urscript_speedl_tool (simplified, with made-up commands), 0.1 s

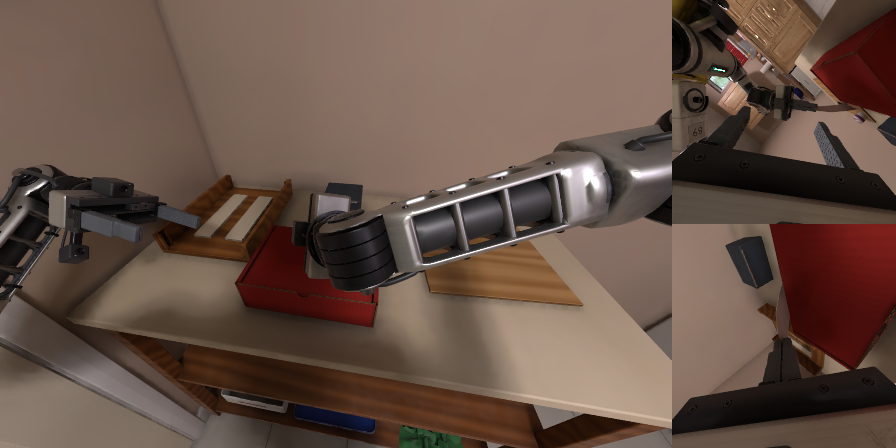R -42 255 314, -29 53 80, -10 81 -57, 0. L -253 207 262, 96 15 -25, 15 48 86, 90. Base. Head 10 38. Camera 439, 0 61 79, 100 0 0

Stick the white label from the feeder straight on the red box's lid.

right: speedl(in_tool([0.012, 0.041, 0.025, 0.00, 0.00, 0.00]), a=5)
right: rq_move(255)
left: speedl(in_tool([0.000, 0.000, 0.000, 0.00, 0.00, 0.00]), a=5)
left: rq_move(46)
set_base([0.000, 0.000, 0.00])
set_head([0.00, 0.00])
